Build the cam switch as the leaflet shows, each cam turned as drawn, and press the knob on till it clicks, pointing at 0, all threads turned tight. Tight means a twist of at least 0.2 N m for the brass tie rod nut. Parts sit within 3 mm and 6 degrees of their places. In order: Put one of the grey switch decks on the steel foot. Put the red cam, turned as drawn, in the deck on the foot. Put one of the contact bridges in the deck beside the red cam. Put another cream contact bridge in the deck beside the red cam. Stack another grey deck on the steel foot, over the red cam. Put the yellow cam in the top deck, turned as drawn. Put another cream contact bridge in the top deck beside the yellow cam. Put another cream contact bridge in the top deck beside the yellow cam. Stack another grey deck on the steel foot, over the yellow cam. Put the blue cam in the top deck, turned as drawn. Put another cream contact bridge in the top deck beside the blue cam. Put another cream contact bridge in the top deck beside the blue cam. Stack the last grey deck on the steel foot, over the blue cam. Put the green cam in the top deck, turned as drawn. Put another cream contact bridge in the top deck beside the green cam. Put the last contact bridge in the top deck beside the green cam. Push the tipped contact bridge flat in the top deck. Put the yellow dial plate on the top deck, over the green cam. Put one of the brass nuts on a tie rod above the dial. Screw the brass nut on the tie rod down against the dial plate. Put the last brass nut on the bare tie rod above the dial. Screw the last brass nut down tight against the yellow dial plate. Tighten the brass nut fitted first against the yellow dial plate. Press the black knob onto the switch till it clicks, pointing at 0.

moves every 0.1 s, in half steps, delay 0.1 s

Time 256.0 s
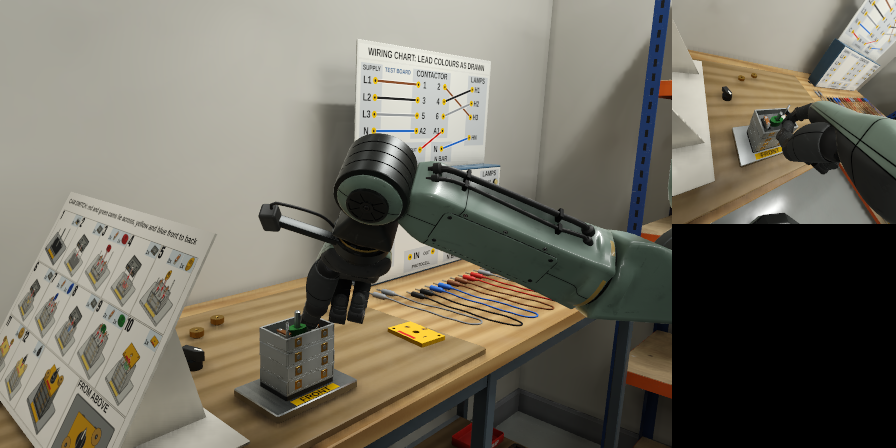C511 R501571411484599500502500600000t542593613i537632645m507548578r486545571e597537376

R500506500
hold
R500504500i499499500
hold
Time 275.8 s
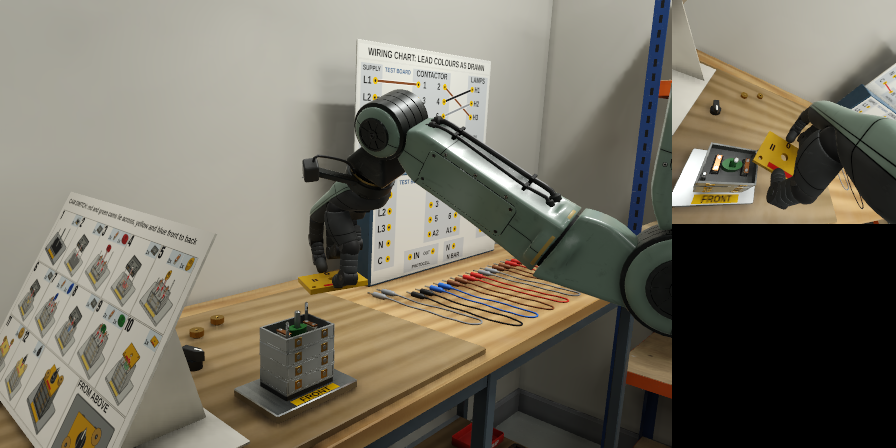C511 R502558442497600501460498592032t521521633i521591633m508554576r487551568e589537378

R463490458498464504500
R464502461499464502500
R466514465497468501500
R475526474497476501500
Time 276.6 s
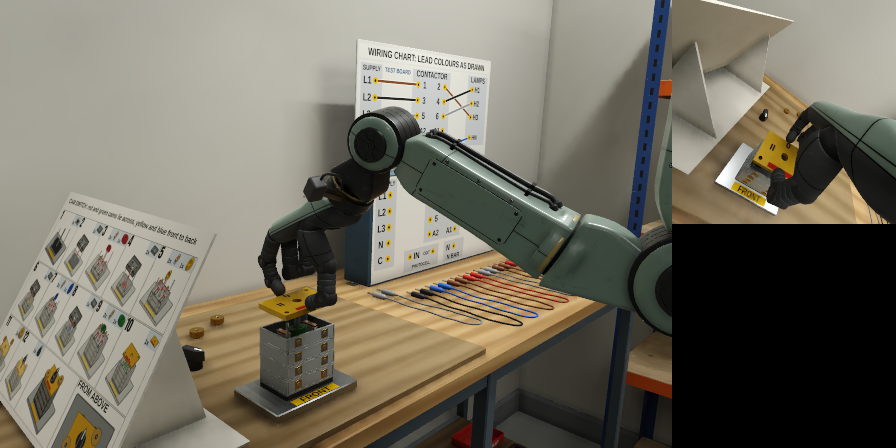C511 R491563430496600498430498572032t521521633i521591633m508554576r487551568e590537377

hold
R499500502
R501500503499500502500
R501502503496500503500
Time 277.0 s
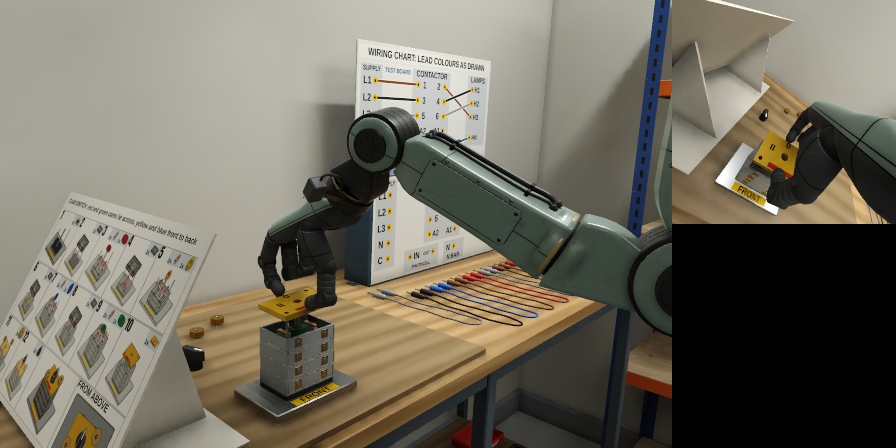C511 R491563430495600498430499572032t521521633i521591633m508554576r487551568e590537377

R502502501
R502502501496500503500
R502504501496498503500
R501506503496498503500
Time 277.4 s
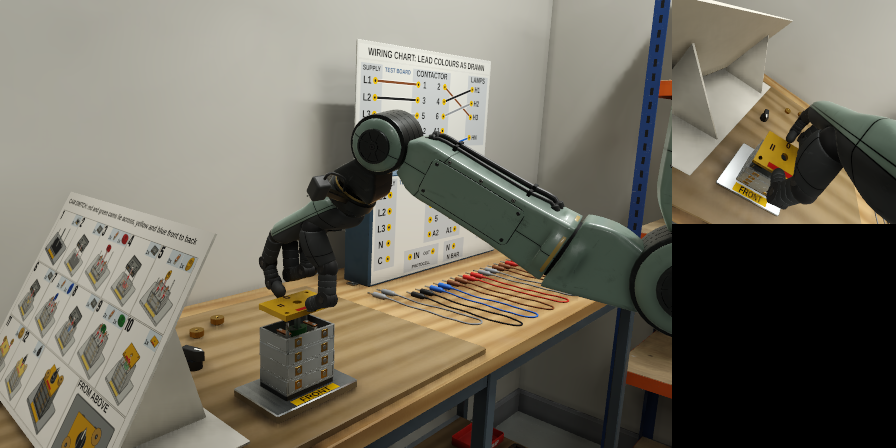C511 R491564430494600495430499571032t521521633i521591633m508554576r487551568e591537377

R499508502497500501500
R500510500
R500512500
R501520498
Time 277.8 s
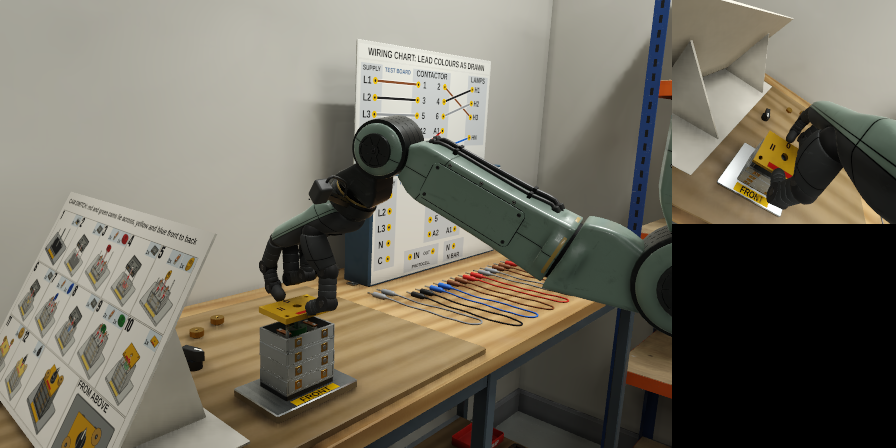C511 R491565430493600494430500571032t521521633i521591633m508554576r487551568e591537377

R501528498
R501536498t501521494i503481494
R499526502t500510498i501491498
Rt500500499i500501500
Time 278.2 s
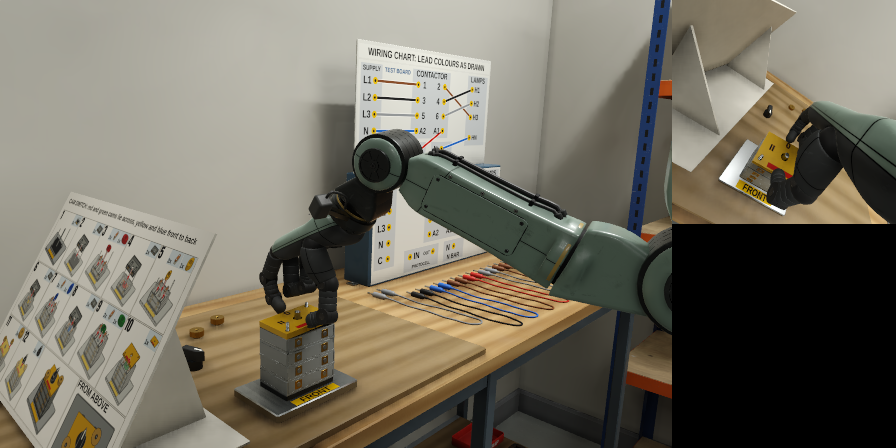C511 R491570430494600493430500571033t521521633i521591633m508554576r487551568e592538376

R502496501t500500501i500501501
Rt499499502i500501502
R499496502t499498504i499501503
Rt499497505i499504507m500499506r500498505
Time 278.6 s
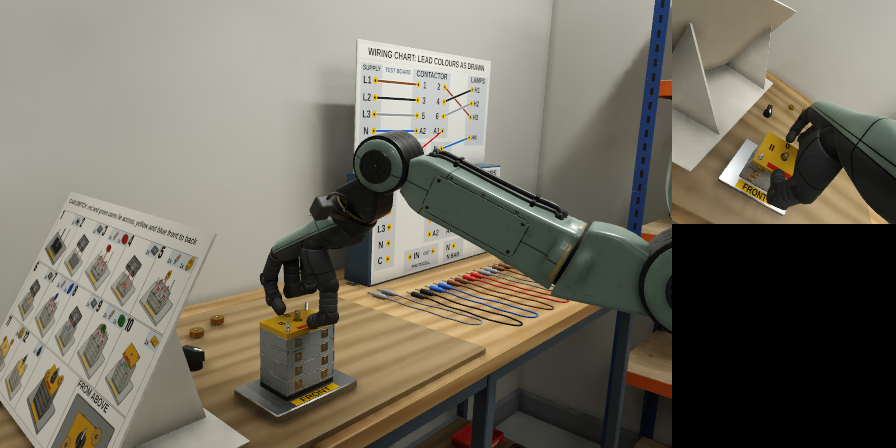C511 R492570430493600494430500571034t521520634i521592635m508554576r487551568e592537376

Rm500498509r500497508
Rt498498503i499503503r500498507
R500498500m500500504
Rt500499501r500500502
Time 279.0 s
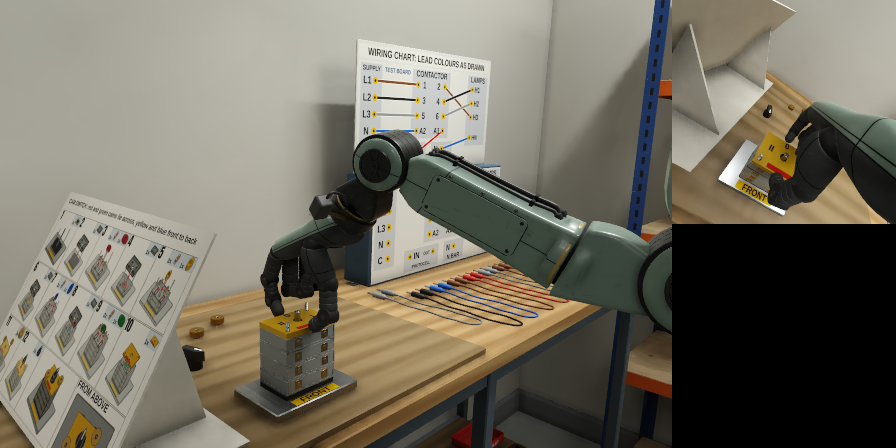C511 R491570430493600494430500571038t519517639i520596641m508552585r487549575e592537376

Rm499500503r500500502
R500494500m499500503r500500503
R501486498m500500503
R501480498r500500502
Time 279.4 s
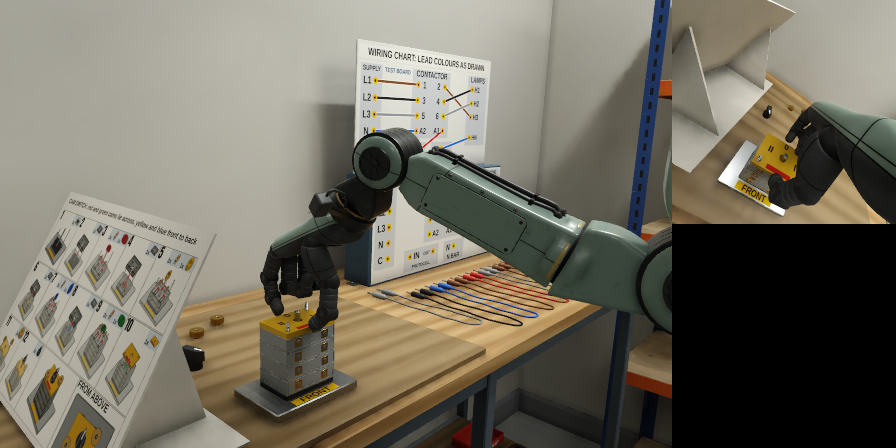C511 R491568430493600494430500571039t520516640i520596640m508552588r487549578e592537376

R500480500m500500501
R500486500
R500494500
hold
